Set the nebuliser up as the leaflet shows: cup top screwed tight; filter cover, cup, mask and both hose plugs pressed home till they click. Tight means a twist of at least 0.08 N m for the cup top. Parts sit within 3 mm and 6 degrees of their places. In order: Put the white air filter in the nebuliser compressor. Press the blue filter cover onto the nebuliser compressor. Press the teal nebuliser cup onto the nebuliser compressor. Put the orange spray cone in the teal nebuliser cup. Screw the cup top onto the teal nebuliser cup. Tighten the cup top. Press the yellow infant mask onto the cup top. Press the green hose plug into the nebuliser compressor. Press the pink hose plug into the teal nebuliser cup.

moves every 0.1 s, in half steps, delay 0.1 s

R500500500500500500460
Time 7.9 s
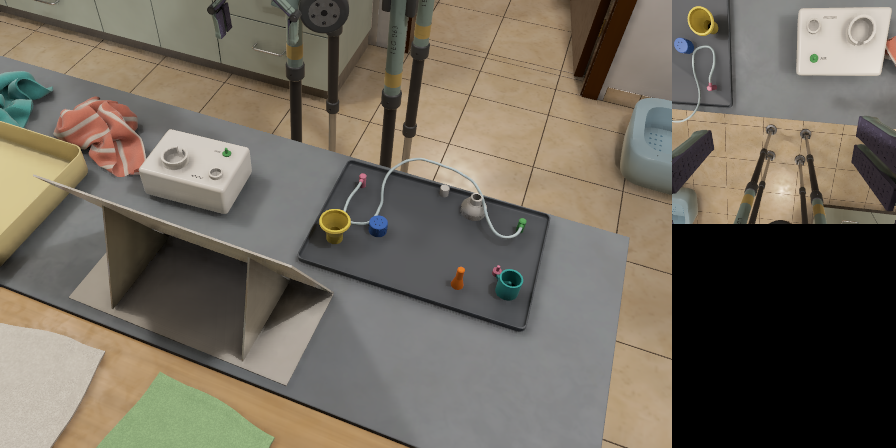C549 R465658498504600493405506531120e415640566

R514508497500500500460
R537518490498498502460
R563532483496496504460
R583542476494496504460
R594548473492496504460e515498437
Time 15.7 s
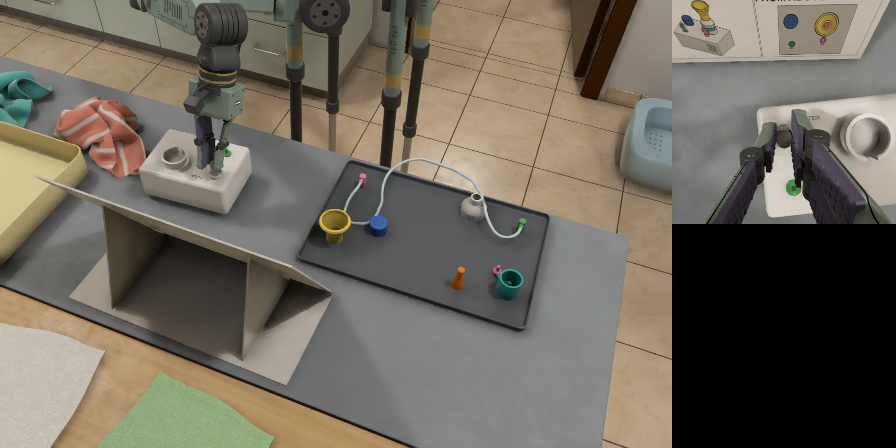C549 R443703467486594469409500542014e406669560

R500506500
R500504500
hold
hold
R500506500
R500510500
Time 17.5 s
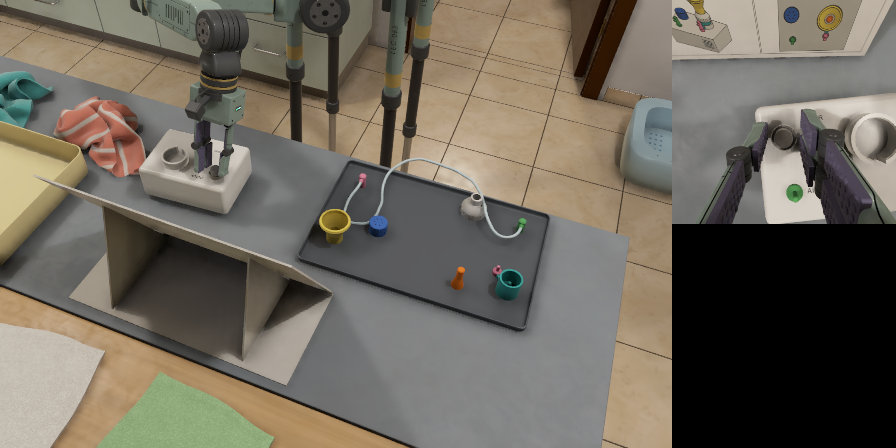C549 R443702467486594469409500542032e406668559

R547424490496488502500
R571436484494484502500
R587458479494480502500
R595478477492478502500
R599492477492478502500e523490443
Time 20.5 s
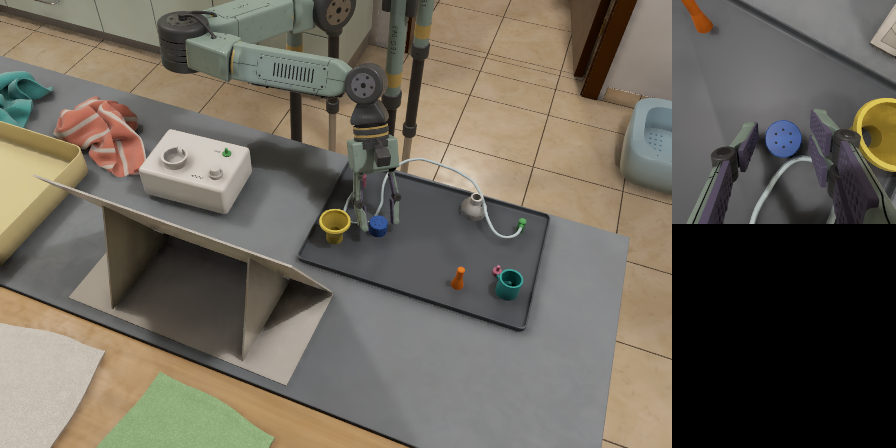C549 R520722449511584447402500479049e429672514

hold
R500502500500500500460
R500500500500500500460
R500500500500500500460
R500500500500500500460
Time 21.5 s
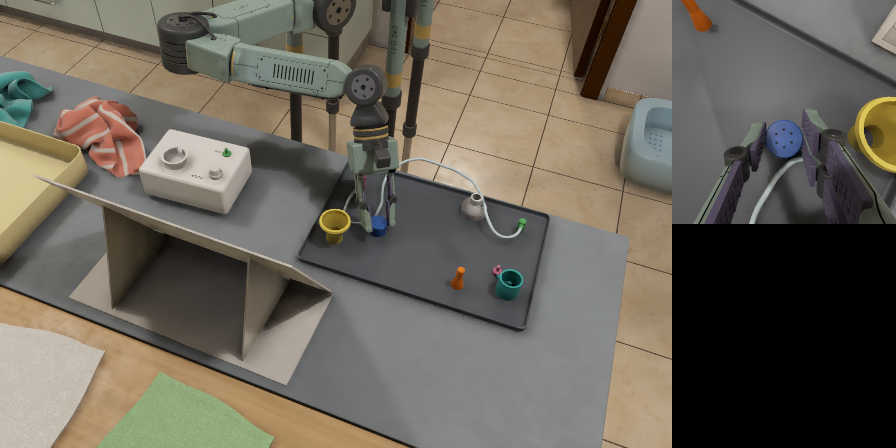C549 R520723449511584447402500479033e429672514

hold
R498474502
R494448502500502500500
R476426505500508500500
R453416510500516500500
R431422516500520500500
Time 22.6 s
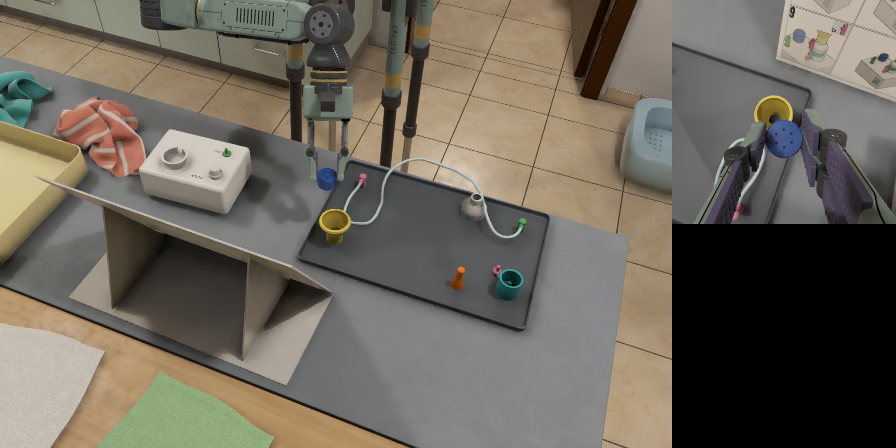C549 R491696456497584445400500507033e416661535

R395482524502526500500
R393486524502526502500
R393492524500524502500
R392496526500524500500
R394502526500524500500
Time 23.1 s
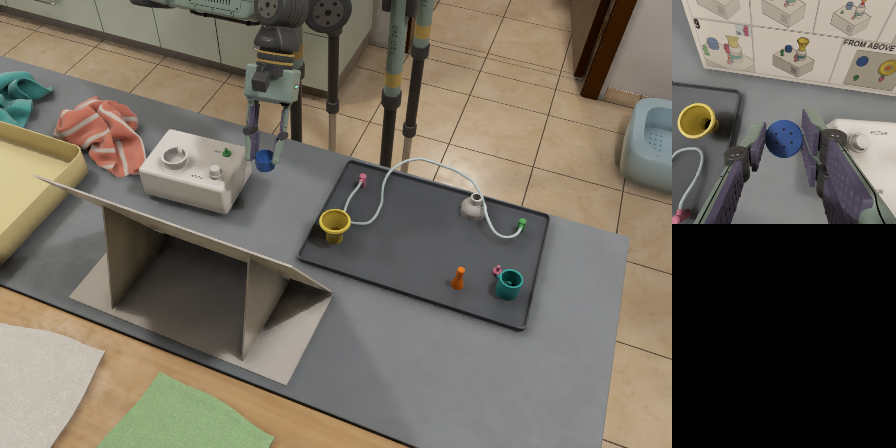C549 R463692463485584448404500529033e408663555

R399508525500524500500
R417518520500518502500
R441522513500512502500
R470520506
R490514503
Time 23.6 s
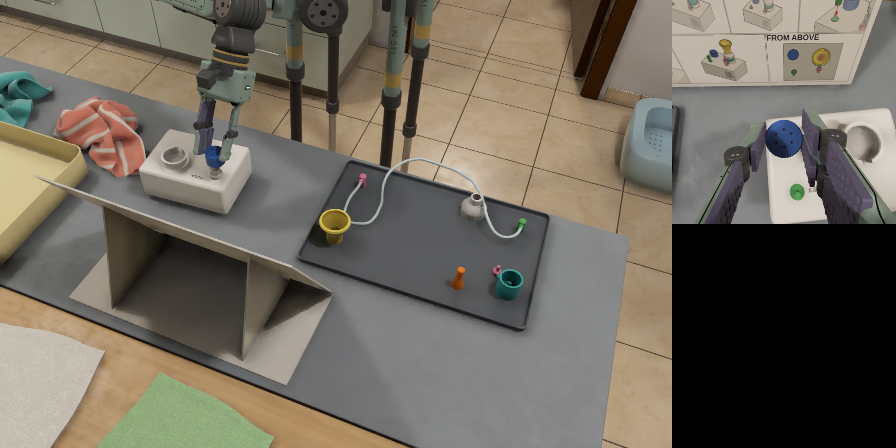C549 R444696467477584450409500542033e405667568

hold
hold
hold
R500518500
R500534500
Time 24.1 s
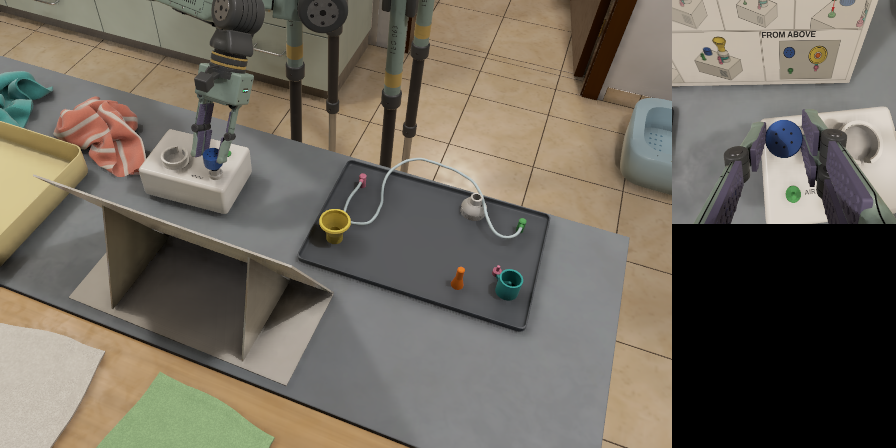C549 R444699468477584450409500542033e405668568

R500530500
R502516500
R502508500
R500506500
hold
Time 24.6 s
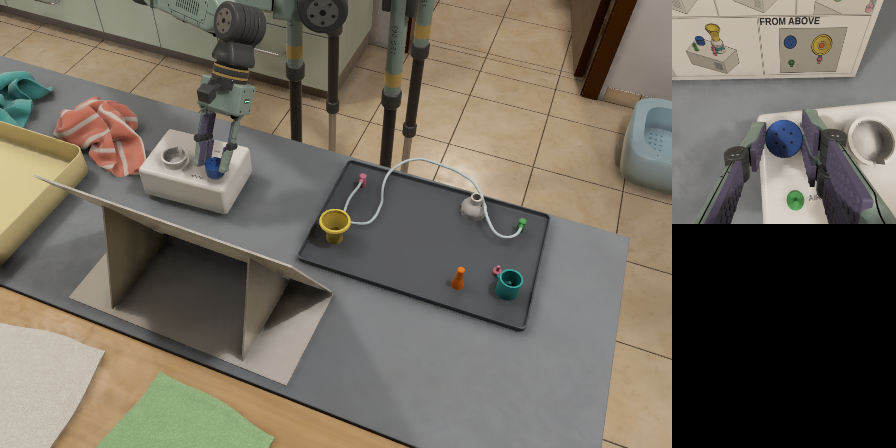C549 R444704468477584450409500542033e404671569

R500502500
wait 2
R500504500
R500508500
R500512500
R500514500
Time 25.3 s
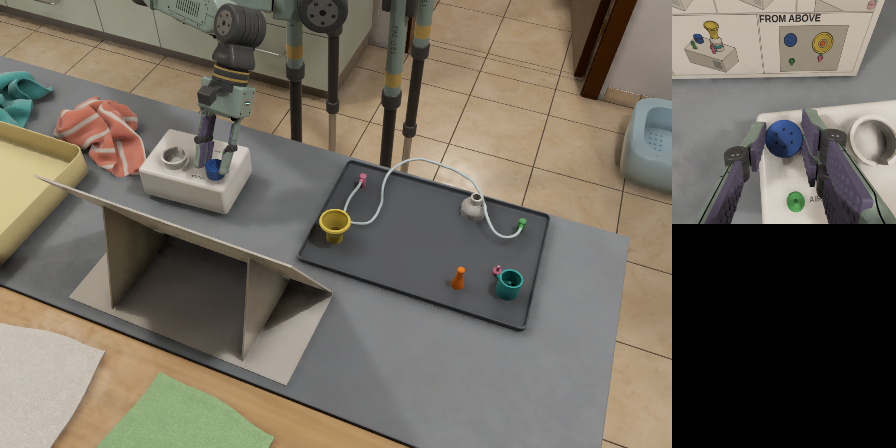C549 R444705468477584450409500542033e404671569

R500520500
R498524500
R500524498
R500522498
R500516498
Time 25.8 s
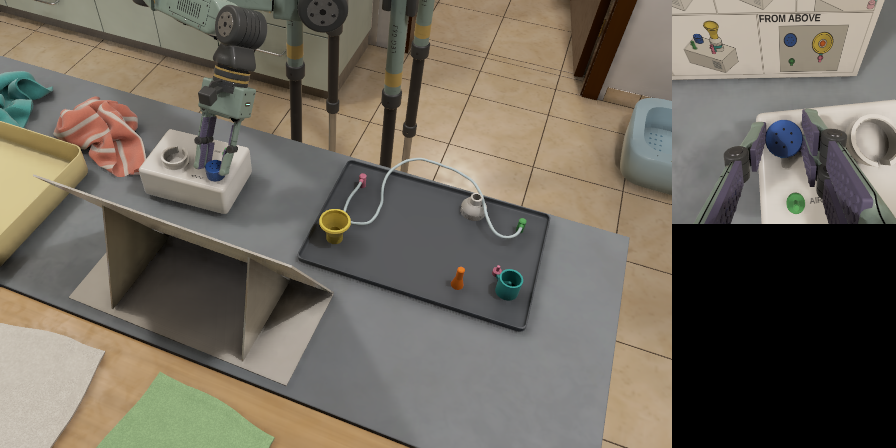C549 R444705468477583449409500542033e404672569

R500506498
R500502498
R500496498
hold
hold
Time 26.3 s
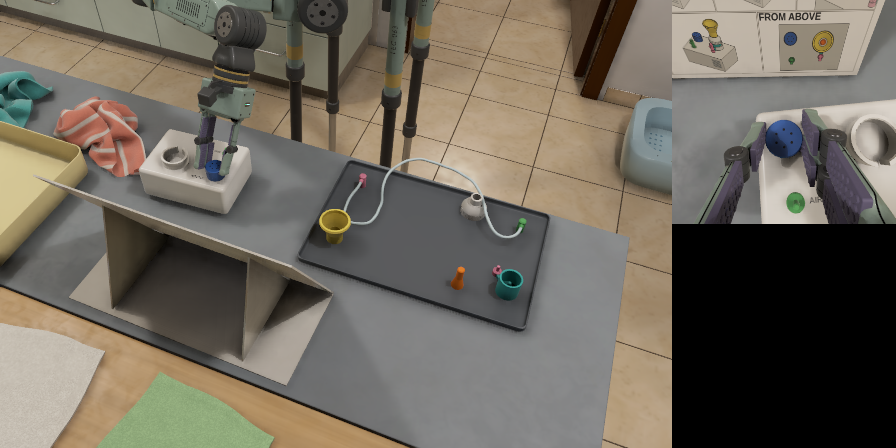C549 R444705468477584450409500542033e404671569

R500498500500502500516
R500500500
hold
hold
hold
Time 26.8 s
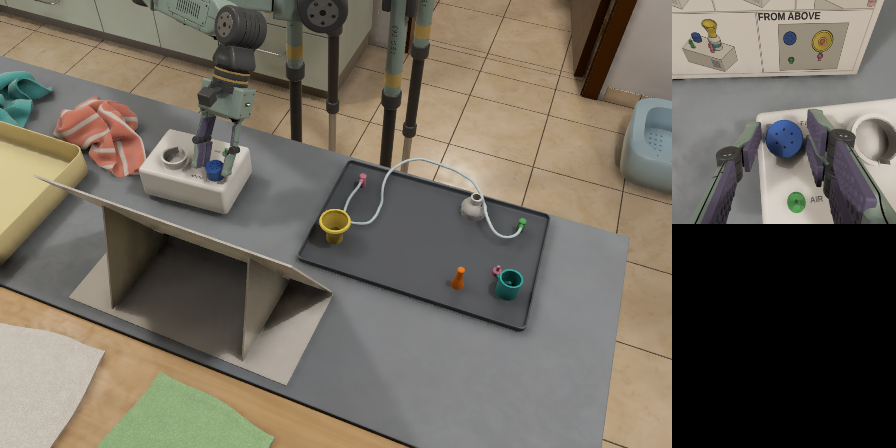C549 R444705468477584451409500542049e404671569

hold
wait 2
R500476498500500500505
R508452496500498500500
R539448484500496500500e508474460
R574460470500492500500e516468431
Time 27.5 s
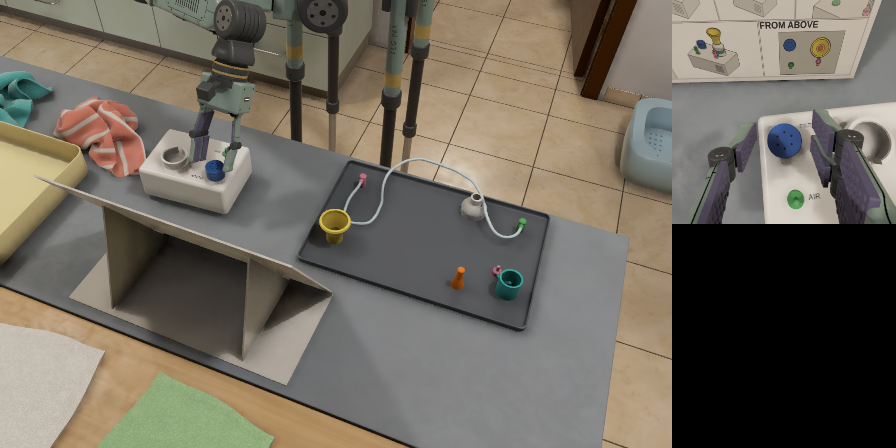C549 R445699467477584450409500542054e405667565

R594478461500488500500e522468417
R598488461500486500500e526472417
R600496459498484500500e531480415
R602498457498482500500
R602502459498482500500
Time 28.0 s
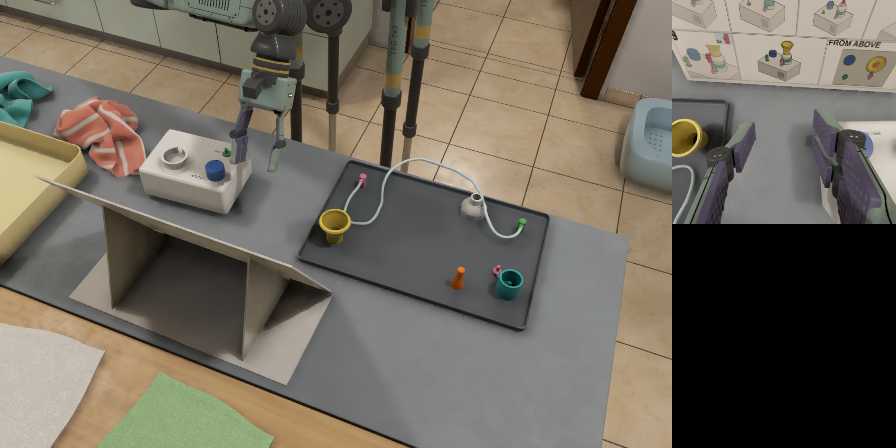C549 R470694457483584448405500531054e413660542

R600502461498484500500
R602504459498482500500
R598506459498482500500
R600506459498482500500
R600506461498484500500
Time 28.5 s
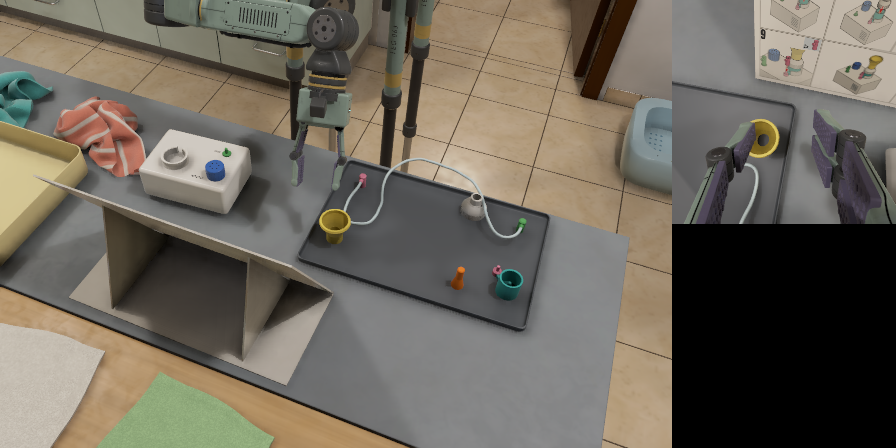C549 R497695446491583445401499515054e426657522

R602508459498482498500
R598510459498482498500
R598510459496482500500
R598510461496484500500
R598512461498484498500e569514448
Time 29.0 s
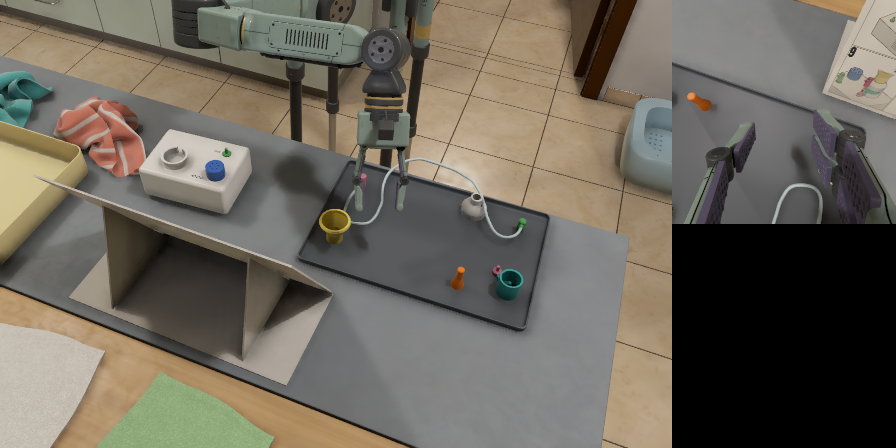C549 R524698435500582443400499500054e444657505

R600512459498482498500e571520450
R596514461498482500500
R598514461498484500500
R598516459496484500500
R600518459496482498500
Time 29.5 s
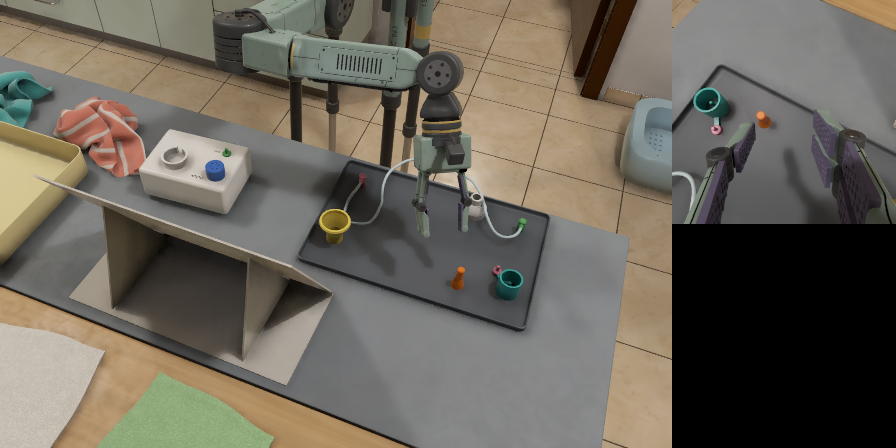C549 R550701425508582443401499485054e464661493

R596522461498482498500
R594522461498484498500
R578526466498488500500
R555526477498492500500
R527516487
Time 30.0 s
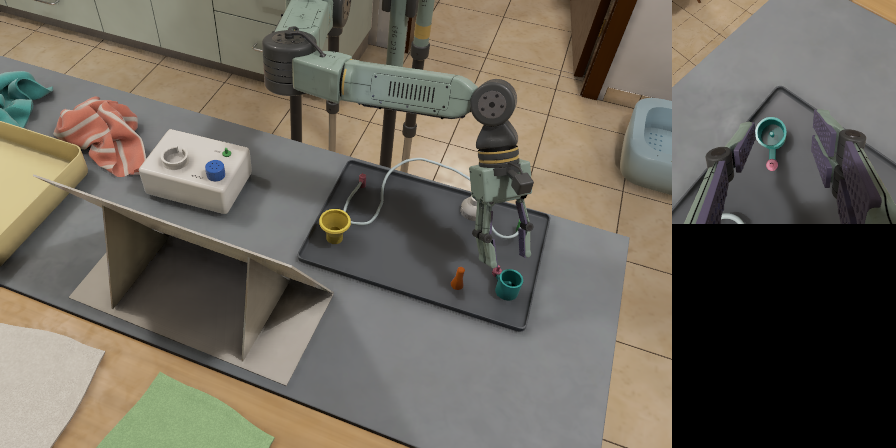C549 R574707415516582444404499472054e484666488

hold
R498500498498500498500
hold
R498500500
R498502500
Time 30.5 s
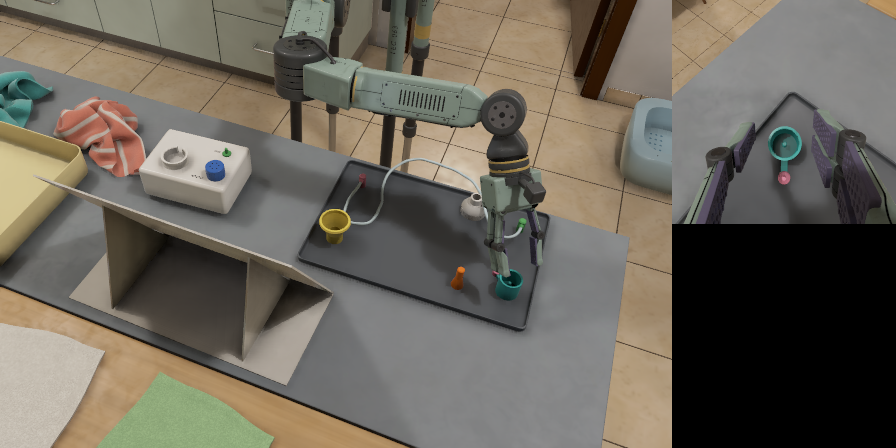C549 R576709414517581444404500471054e484667487

R498514500
R498528500
R498536500
R500536500
R500528500
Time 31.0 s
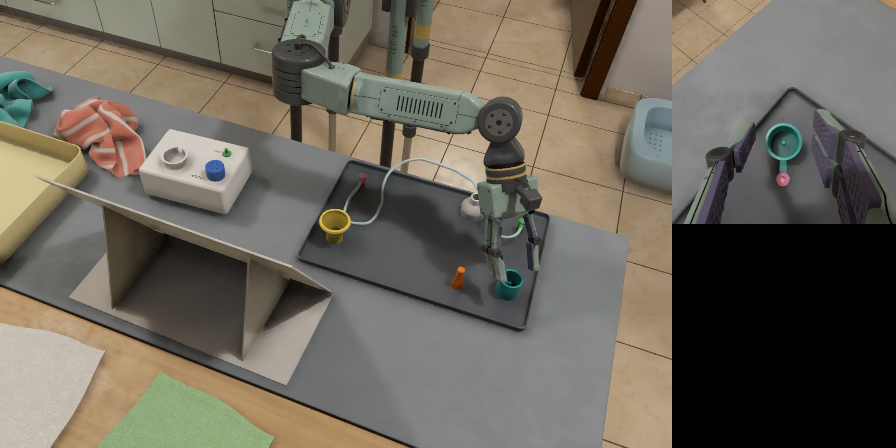C549 R575715414517581444404500471054e483670487

R500522502
R500516500
R500510500
hold
hold
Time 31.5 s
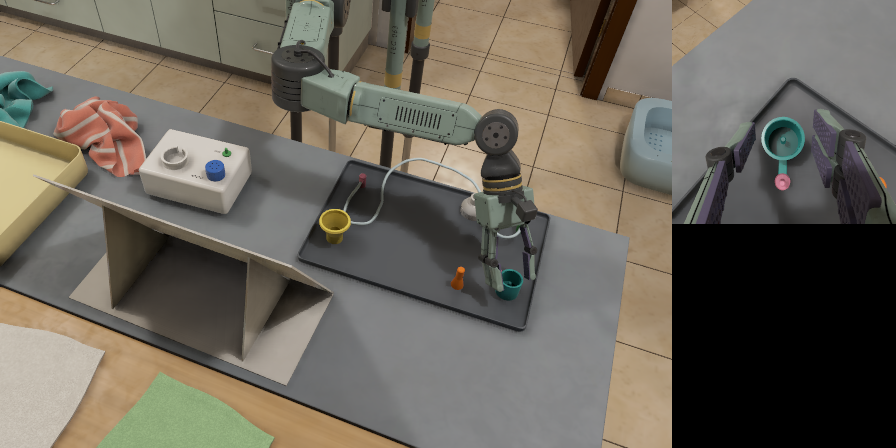C549 R576719414517581444404500471054e483672487

R500500500500500500460
R500500500500500500460
R500500500500500500460
R500500500500500500460
R500500500500500500460
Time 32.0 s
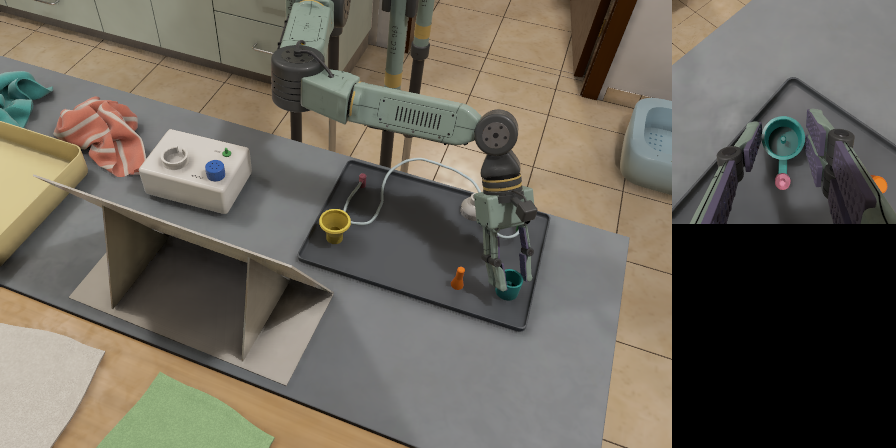C549 R576719414517581444404500471039e483672487

R500500500500500500490
R500500500500500500490
R500500500500500500490
hold
hold
R496474500
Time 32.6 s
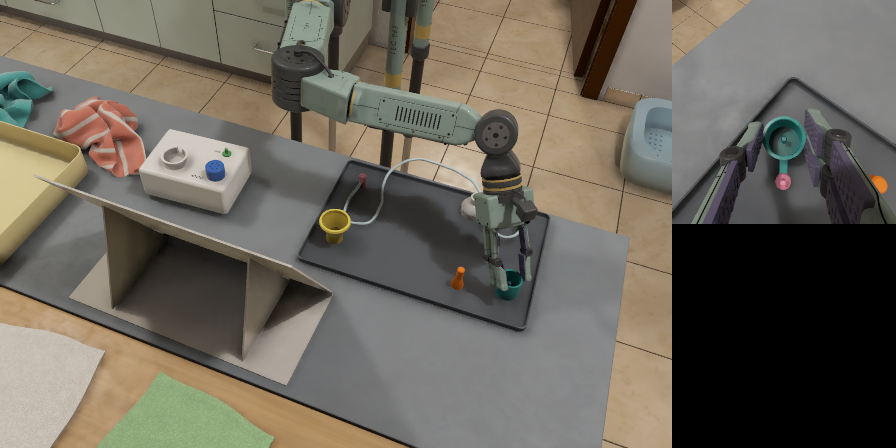C549 R576719414517581444404500471038e483672487

R490448503
R465432514500504500500
R441432525500508500500
R418440534500510500500
R408452537502512502500
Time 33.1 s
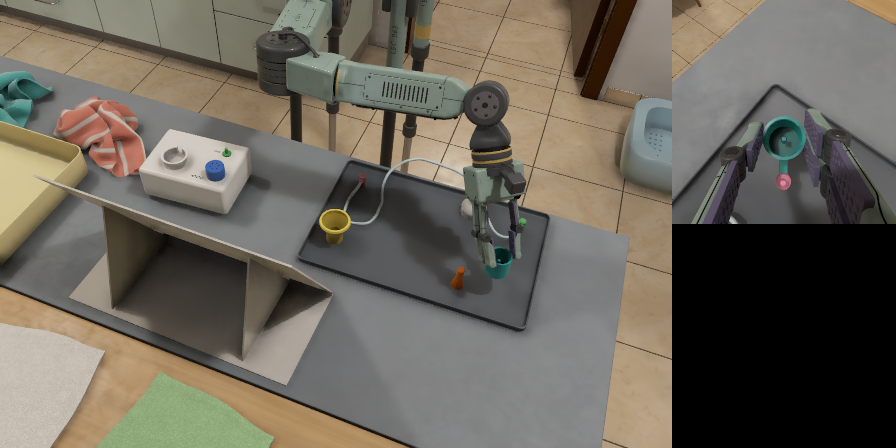C549 R564703419515580442403500475038e472663490

R406464539502512502500
R404472539502512500500
R400476541502512500500
R398478541502512500500
R400482541502512500500
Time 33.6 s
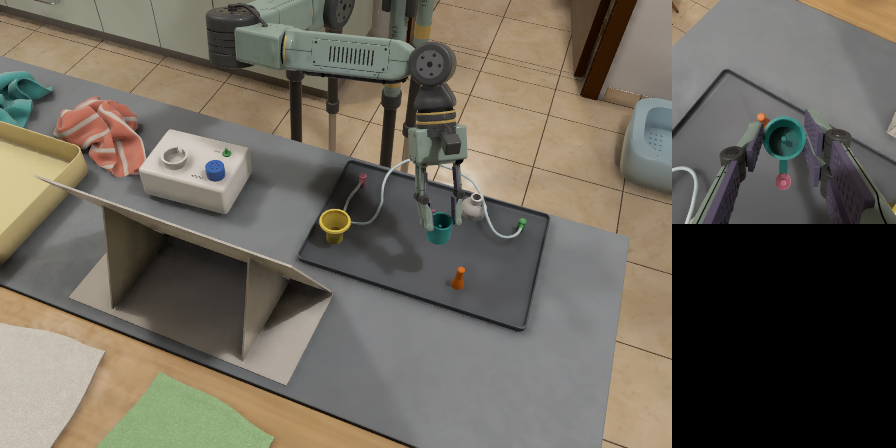C549 R539695430509580441401500486038e451657501

R398484543502512500500
R398484541502512500500
R398488541502512502500
R398490541502512502500e431506564
R398490543500512500500e432512569
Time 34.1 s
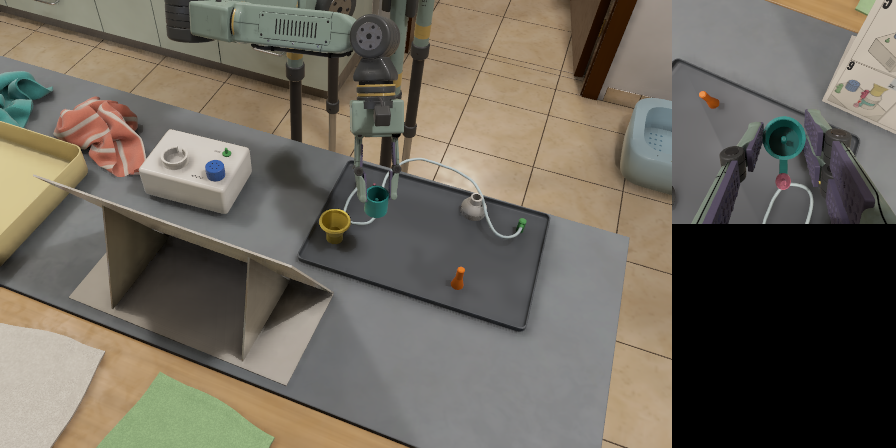C549 R512691441502581441400500496038e431657517

R398492543502512500500
R398492543502512500500
R396494543502512500500
R396496541500512500500
R396496541500514500500
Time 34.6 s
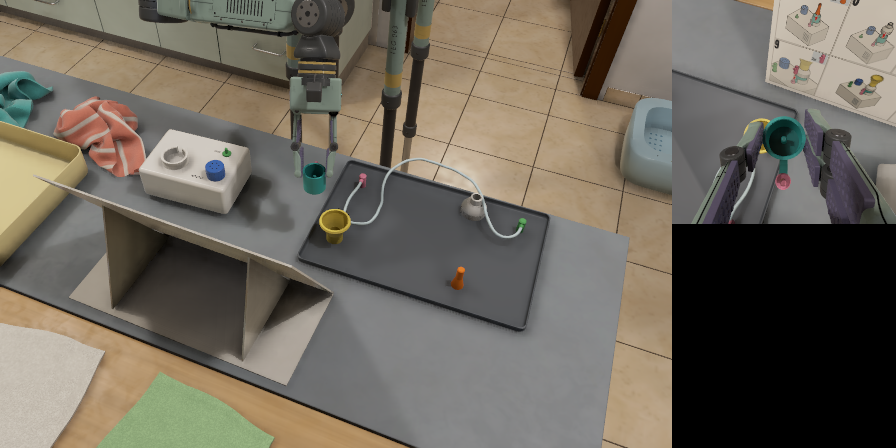C549 R485689452497581441400500506038e415661538

R398496543502514502500
R398498543502512502500
R396500543500512500500
R398500541500512500500e473536587
R398502543502512500500
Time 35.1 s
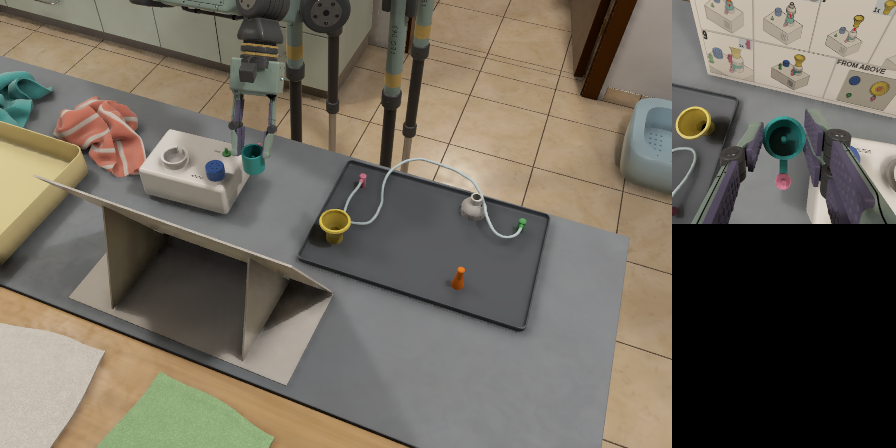C549 R458689463490581442402500518038e406668562

R400502541502512500500
R400504541500512500500
R398506543500512500500
R404510541500510502500
R420516534502508502500
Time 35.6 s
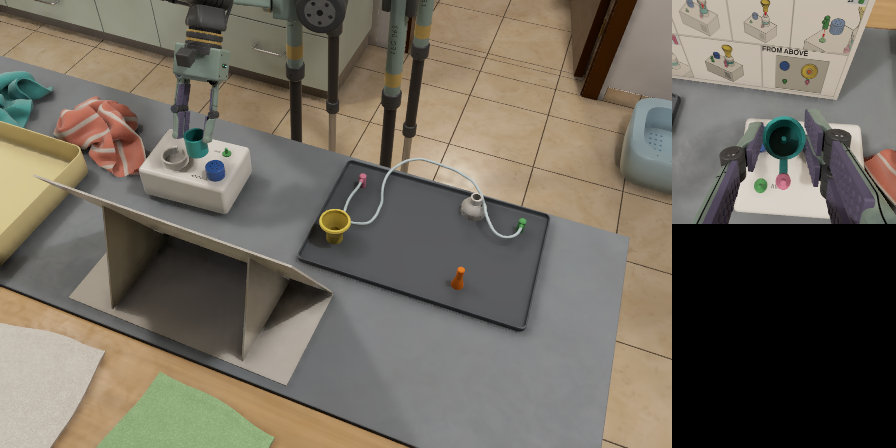C549 R431690474484581443404500527038e404676583

R443518523502506500500
R467518512500504500500
R490512503
R500508500
hold
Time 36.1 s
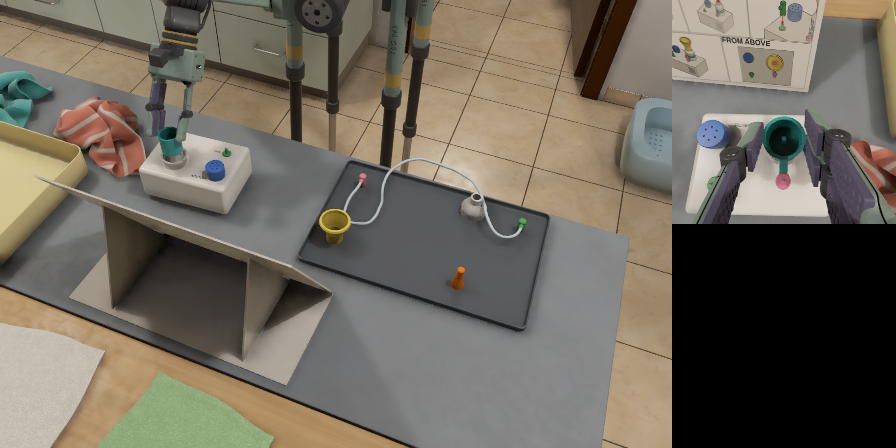C549 R423694477482581444405500530038e404680589

R500500500
hold
R500500500
R500508500
R502516500
R500516502
R500512502
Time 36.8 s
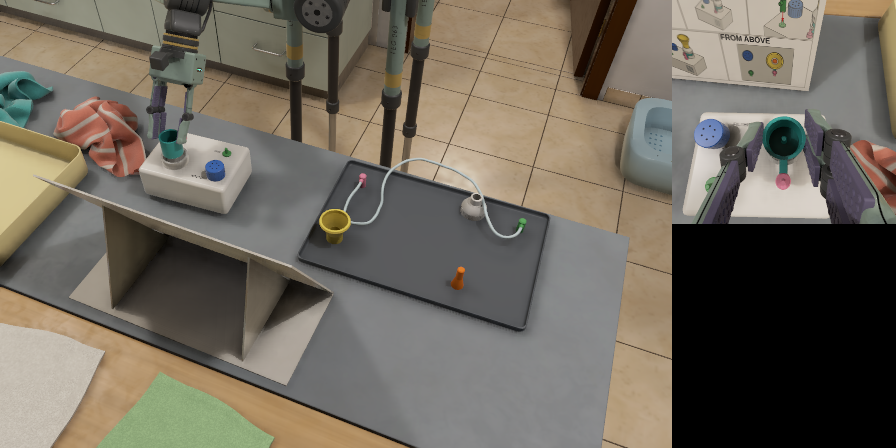C549 R424696477482581444405500530038e404682590

R500508500
R500506500
R500504500
hold
hold
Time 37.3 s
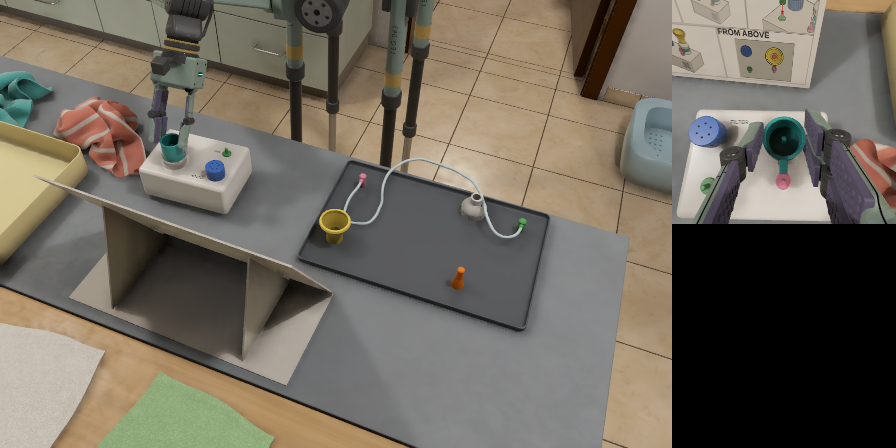C549 R423698478482581444405500530038e404683590

hold
R500512500
R500522500
R500524500
R500518500
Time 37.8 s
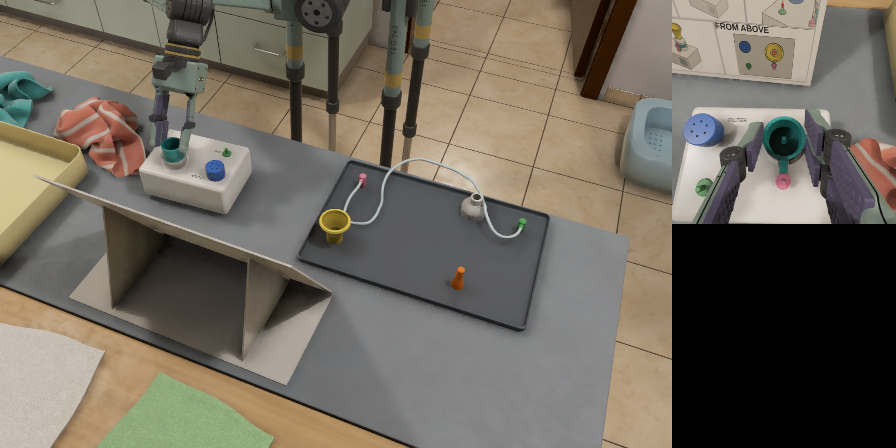C549 R423701478482580443405500530038e404684591

R500520500
R500524500
R500524500
R500522500
R500516500
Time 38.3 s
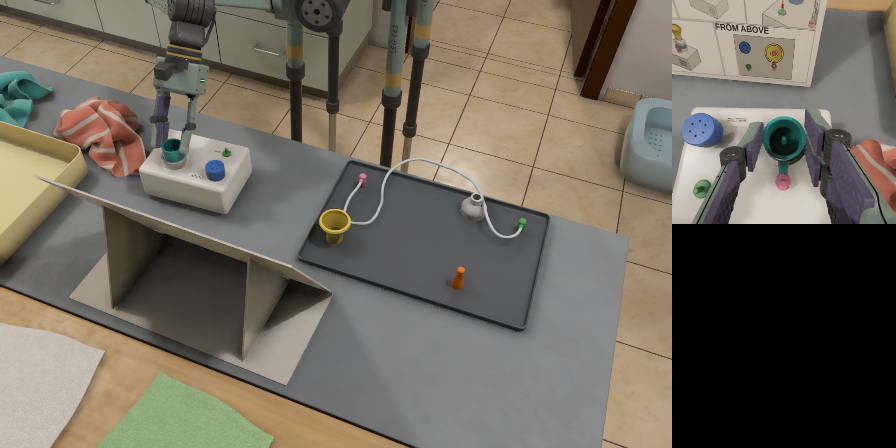C549 R424701478482579442405500530038e405685592

R500508500
R500502500
R500498500
R500496500
hold
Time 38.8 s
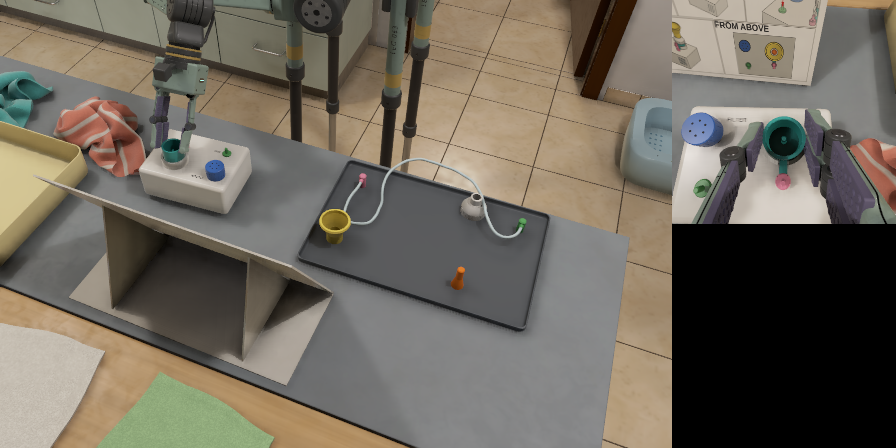C549 R423701478482581444405500530038e404684591

hold
R500498500500500500516
hold
hold
R500502500
hold
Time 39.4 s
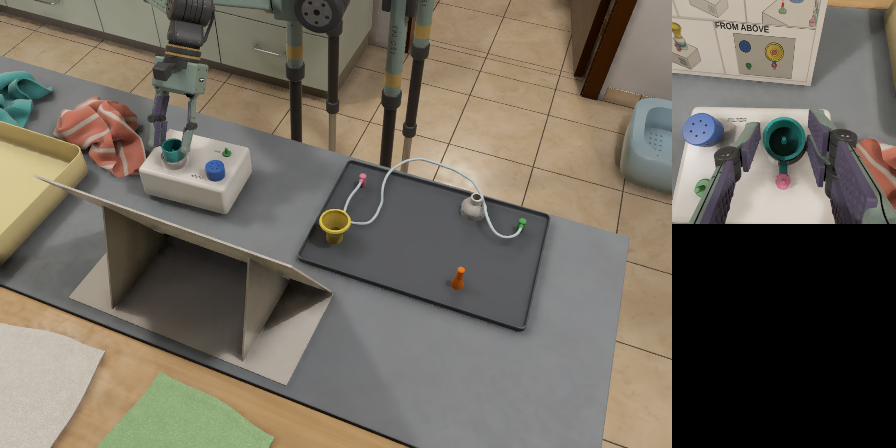C549 R423701478482581444405500530053e404684591

hold
hold
hold
R502474500500500500473
R508452496
R541458480502498500500
